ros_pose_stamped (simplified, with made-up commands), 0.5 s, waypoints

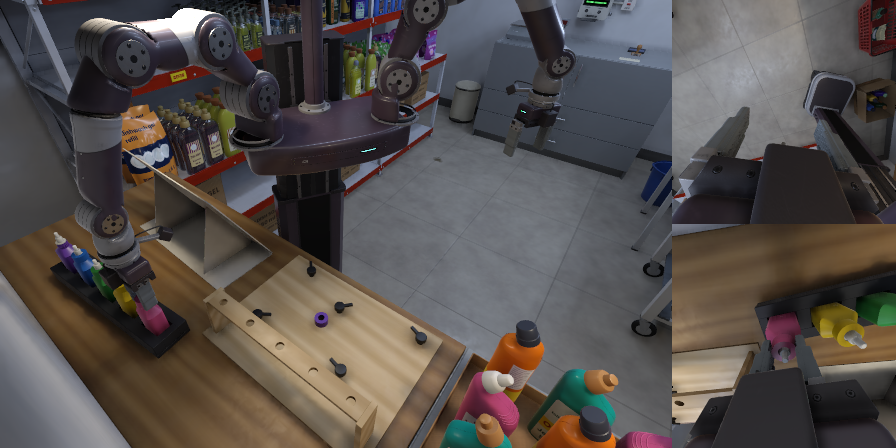R 268 -506 136, 0 0 -100, -83 -55 0, 32. L 238 499 295, 0 0 -100, 0 -100 0, 94. Base. Camera 889 -309 762, -72 29 -64, 36 93 1
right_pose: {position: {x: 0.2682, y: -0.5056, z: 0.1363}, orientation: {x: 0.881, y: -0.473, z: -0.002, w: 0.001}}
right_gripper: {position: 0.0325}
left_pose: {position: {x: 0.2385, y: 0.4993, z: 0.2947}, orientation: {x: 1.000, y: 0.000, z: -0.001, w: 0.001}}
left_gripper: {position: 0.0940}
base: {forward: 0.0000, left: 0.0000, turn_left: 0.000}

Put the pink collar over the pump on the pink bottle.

right_pose: {position: {x: 0.2702, y: -0.5063, z: 0.1338}, orientation: {x: 0.499, y: -0.866, z: -0.005, w: 0.003}}
right_gripper: {position: 0.0225}
left_pose: {position: {x: 0.2386, y: 0.4988, z: 0.2949}, orientation: {x: 1.000, y: 0.000, z: 0.000, w: 0.001}}
base: {forward: 0.0001, left: 0.0001, turn_left: 0.000}
